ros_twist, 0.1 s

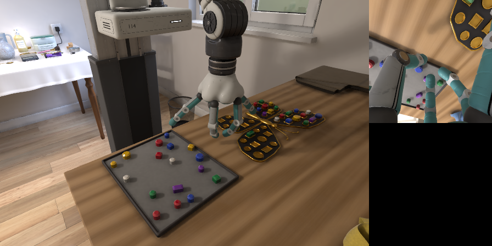R 595 -39 81, 0 1 -100, 92 -40 0, 29, tips 0 -22 146, 113 -37 129, 13 18 147, -13 18 147, -112 -36 130. Camera 931 -385 385, -70 50 -52, 59 81 -2

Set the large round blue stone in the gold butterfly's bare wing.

twist: {linear: {x: -0.004, y: -0.157, z: -0.002}, angular: {x: -0.07, y: 0.03, z: -0.53}}
gripper: {position: 0.029}
thumb: {thumb_x: 0.000, thumb_y: 0.000, thumb_z: 0.000}
index: {index_x: 0.000, index_y: 0.000, index_z: 0.000}
middle: {middle_x: 0.000, middle_y: 0.000, middle_z: 0.000}
ring: {ring_x: 0.000, ring_y: 0.000, ring_z: 0.000}
little: {little_x: 0.000, little_y: 0.000, little_z: 0.000}
